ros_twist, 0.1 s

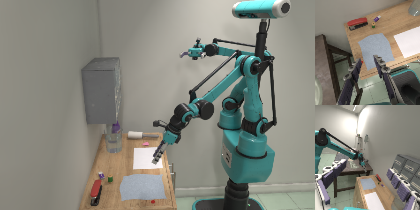R 343 -107 1401, 38 92 -7, 92 -39 -1, 116. L 588 386 1013, 46 -10 -88, -15 -99 4, 40. Camera 652 1391 1620, -7 -94 -33, -100 7 0

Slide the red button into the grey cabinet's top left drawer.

right_twist: {linear: {x: 0.000, y: 0.000, z: 0.000}, angular: {x: 0.00, y: 0.00, z: 0.00}}
right_gripper: {position: 0.116}
left_twist: {linear: {x: 0.029, y: 0.080, z: -0.221}, angular: {x: 0.05, y: 0.04, z: 0.52}}
left_gripper: {position: 0.040}
